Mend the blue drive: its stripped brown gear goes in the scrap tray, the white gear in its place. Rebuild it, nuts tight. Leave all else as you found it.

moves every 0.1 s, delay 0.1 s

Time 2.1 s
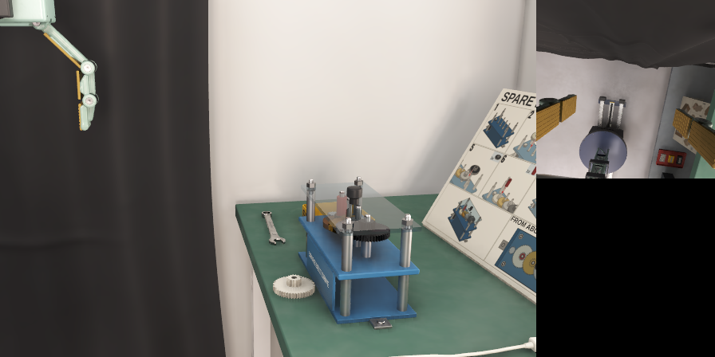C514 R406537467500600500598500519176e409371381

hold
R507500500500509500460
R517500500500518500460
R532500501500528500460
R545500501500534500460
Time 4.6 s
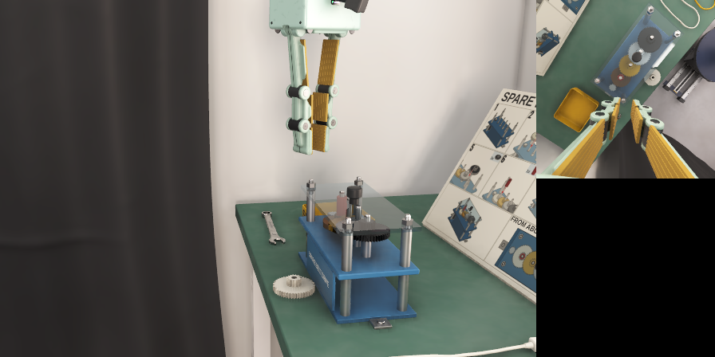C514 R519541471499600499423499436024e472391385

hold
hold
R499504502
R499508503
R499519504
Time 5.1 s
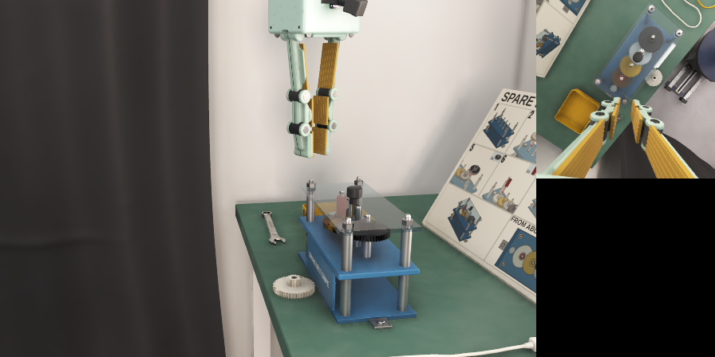C514 R519542471500600500423500436024e472391386

R499528503500499500500
R499527502
R500519501
R500510500
R500507500
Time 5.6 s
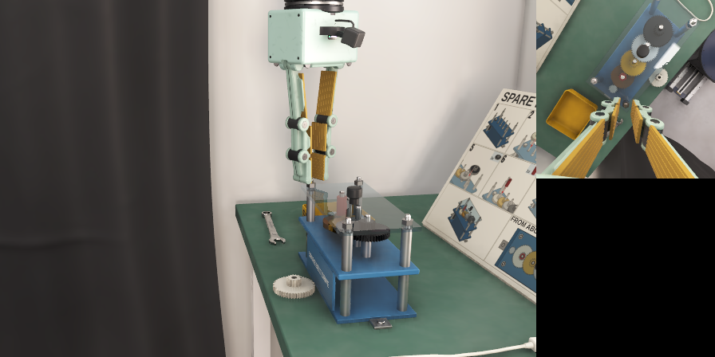C514 R519553472500600499424500435024e474397390

hold
hold
R500500500501500500476
hold
hold
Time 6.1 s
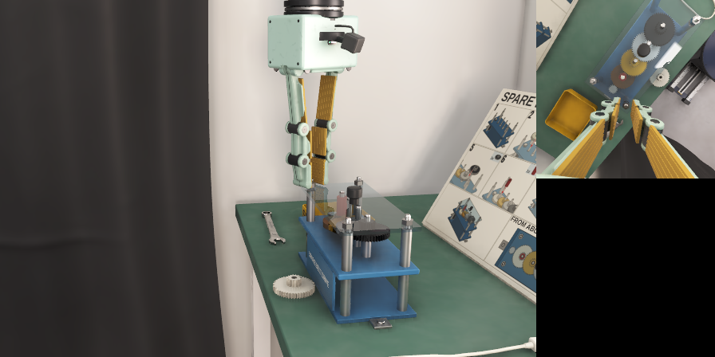C514 R519554472500600500424500435017e474397390

hold
hold
hold
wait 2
R500499500500483500500
R500499500500466500500
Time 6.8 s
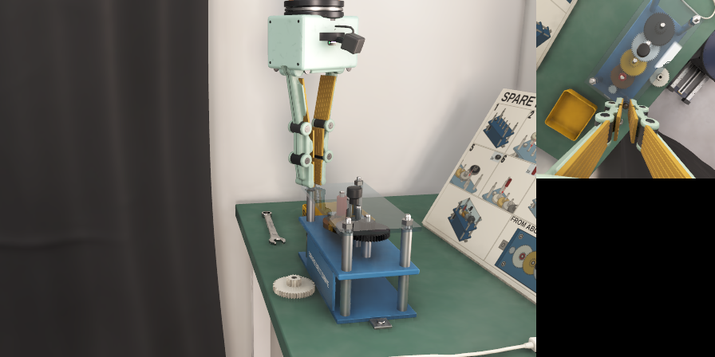C514 R519554472500600500429500429012e474397390

R500499500500457500500
R500499500500457499500
R500499500500457499500
R501499501500458500500
R501499501500458500500
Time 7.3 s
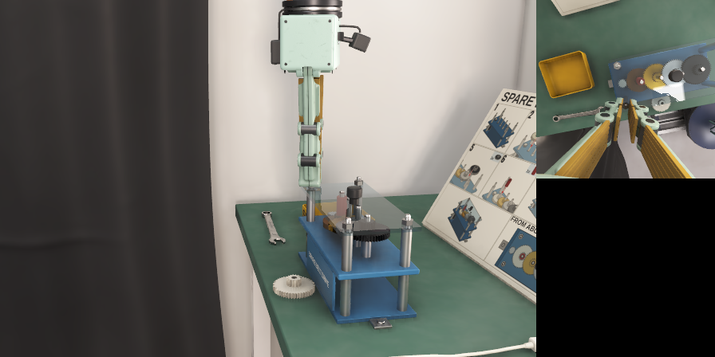C514 R519554472500600500499500400012e474397390

R501499501500457500500
R501499501501457499500
R501499501500457499500
R500499502500458500500
R500499502500457500500
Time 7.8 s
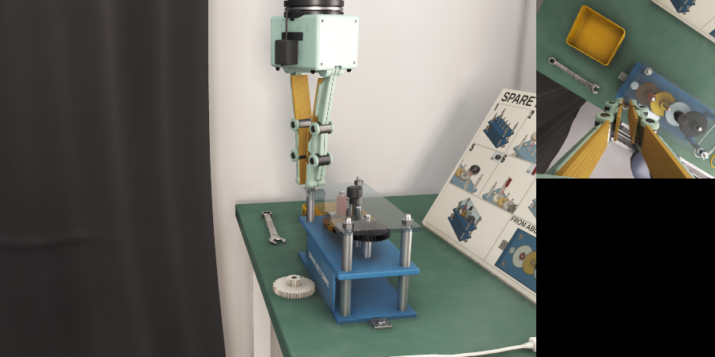C514 R519554472500600499569500428012e474397390

R500499502501457500500
R500499502501457499500
R500499502501458499500
R500499502500457500500
R500499502500457500500
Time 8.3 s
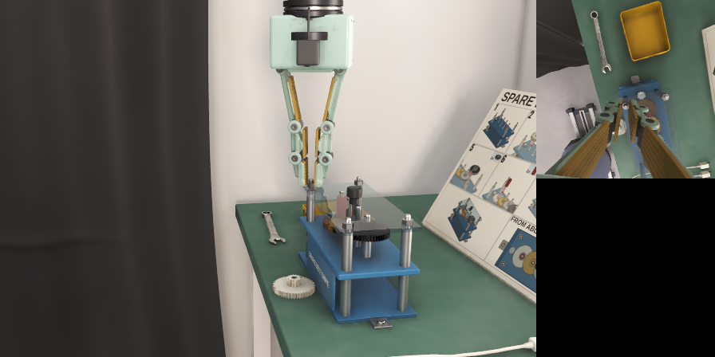C514 R519554471500600499600500497012e474397390

R500499502501457500500
R499499502501458500500
R499499502501458500500
R499499502500457500500
R499499502500457500500
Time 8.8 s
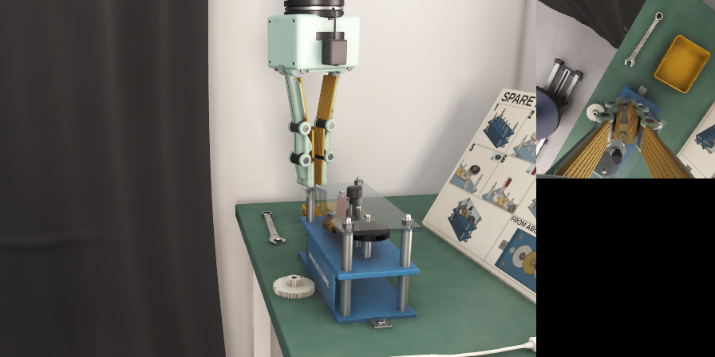C514 R519553472500600500574500568012e474397390

R499499502500457500500
R498499502501458500500
R498499502501458501500
R498499501500457501500
R498499501500457501500
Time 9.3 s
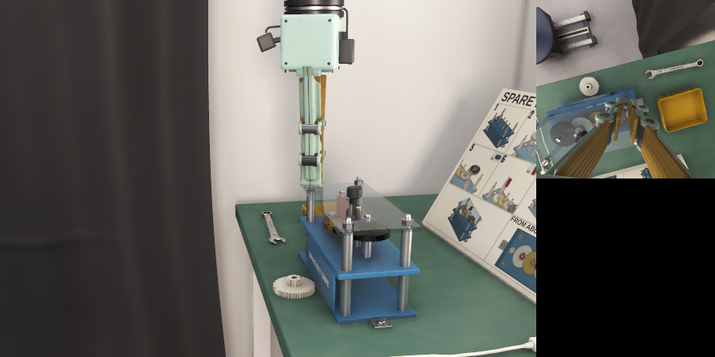C514 R520553472500600500505500600012e474397390

R498499501500457500500
R498499501501457500500
R498499501500458500500
R498499501500458501500
R498499501500467501510
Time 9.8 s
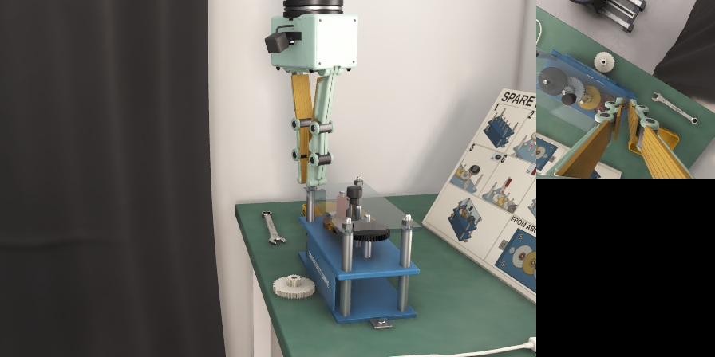C514 R519553472501600500434501575012e474397390

R498499500500482501508
hold
hold
hold
R499500500
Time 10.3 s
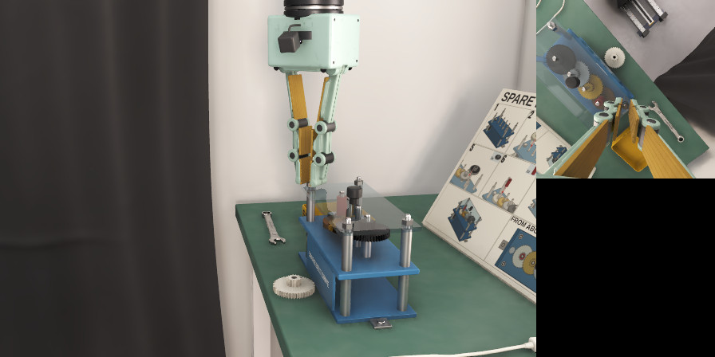C514 R519553472500600500423500564020e474397390

hold
hold
R500500500501510500500
R500500500500526500500
R500500500500539500500
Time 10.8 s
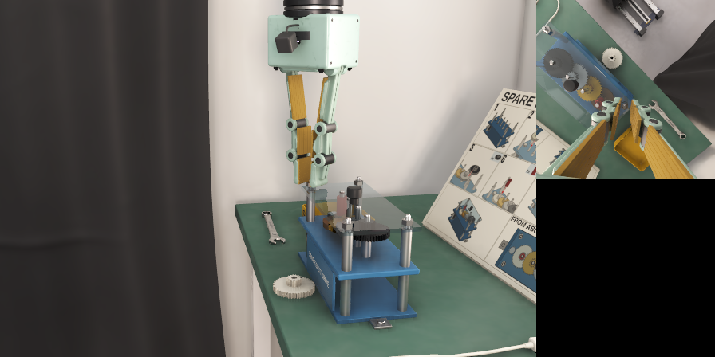C514 R519553472500600500435500576020e474397390

R500500500500543500500
R500500500500543500500
R500499500500543500500
R500500500500543500500
R500500500500543500500
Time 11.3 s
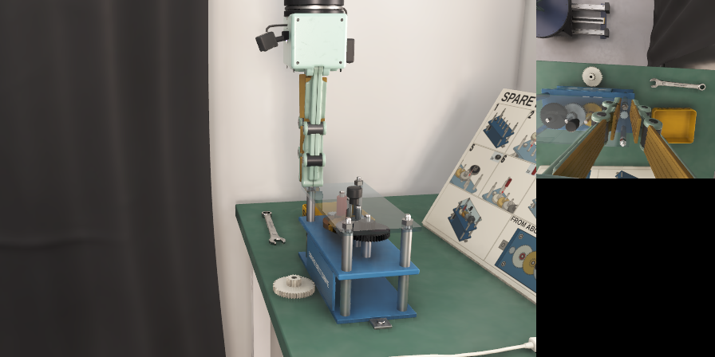C514 R519553472500600500507500600020e474397390

R500500500500543500500
R500501500500543500500
R500500500500543500500
R500500500500543500500
R500500500500543500500
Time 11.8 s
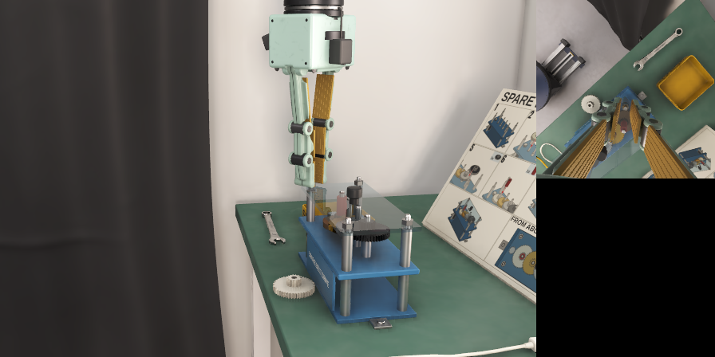C514 R519553472500600500575500566020e474397390

R500500500500543500500
R500500500500543500500
R500500500500543500500
R500500500500542500500
R500500500500543500500
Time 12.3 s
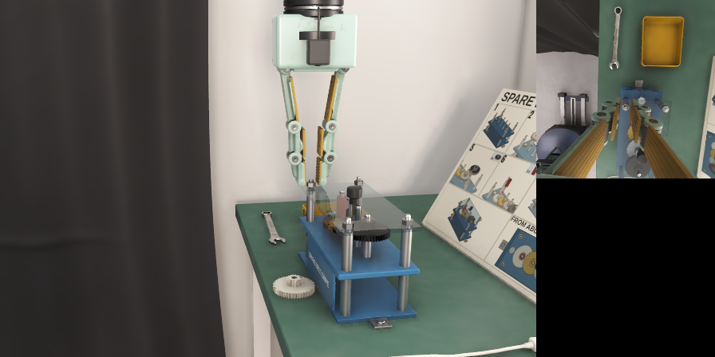C514 R519553472500600500600500495020e474397390

R500500500500543500500
R500500500500543500500
R500500500500543500500
R500500500500543500500
R500500500500542500500
